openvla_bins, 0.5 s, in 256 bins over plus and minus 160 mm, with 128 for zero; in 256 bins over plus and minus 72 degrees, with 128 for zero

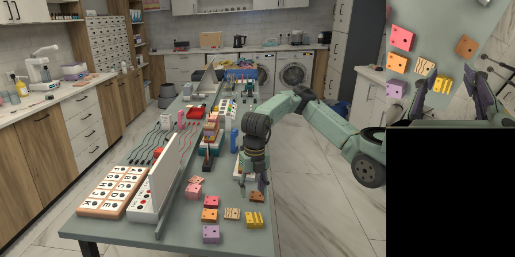R 201 210 886, 6 91 42, 97 -15 19, 57. Base. Camera 631, -6 -92 -39

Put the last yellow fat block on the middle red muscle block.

123 160 87 127 151 138 122 128 128 128
